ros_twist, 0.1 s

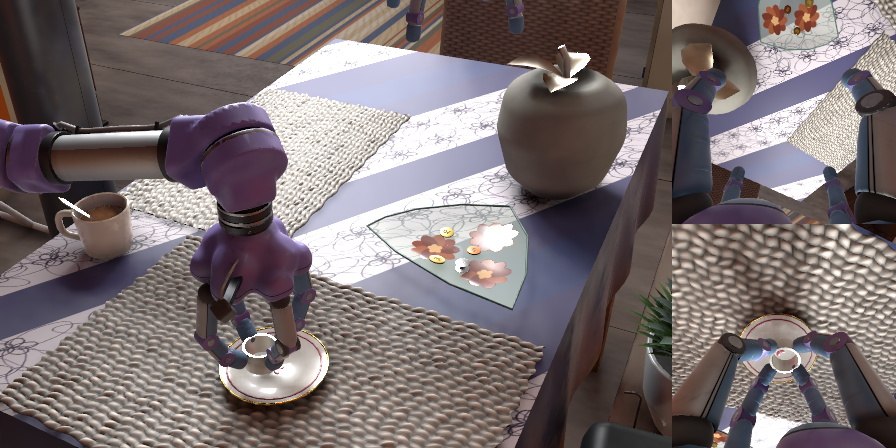R 547 -559 61, 0 0 -100, -72 69 0, 36, tips 0 -27 179, 30 0 179, 0 29 179, -30 0 179. L 737 -24 302, 0 0 -100, -46 -89 0, 195, tips 0 110 179, 110 0 179, 0 -110 179, -110 0 179. Camera 789 -1245 714, -17 81 -56, 98 18 -4

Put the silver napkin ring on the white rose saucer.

right_twist: {linear: {x: 0.005, y: -0.009, z: -0.042}, angular: {x: 0.00, y: 0.00, z: 0.00}}
right_gripper: {position: 0.022}
right_thumb: {thumb_x: 0.000, thumb_y: 0.000, thumb_z: 0.000}
right_index: {index_x: 0.000, index_y: 0.000, index_z: 0.000}
right_middle: {middle_x: 0.000, middle_y: 0.000, middle_z: 0.000}
right_ring: {ring_x: 0.000, ring_y: 0.000, ring_z: 0.000}
left_twist: {linear: {x: 0.000, y: 0.000, z: 0.000}, angular: {x: 0.00, y: 0.00, z: 0.00}}
left_gripper: {position: 0.195}
left_thumb: {thumb_x: 0.000, thumb_y: 0.000, thumb_z: 0.000}
left_index: {index_x: 0.000, index_y: 0.000, index_z: 0.000}
left_middle: {middle_x: 0.000, middle_y: 0.000, middle_z: 0.000}
left_ring: {ring_x: 0.000, ring_y: 0.000, ring_z: 0.000}
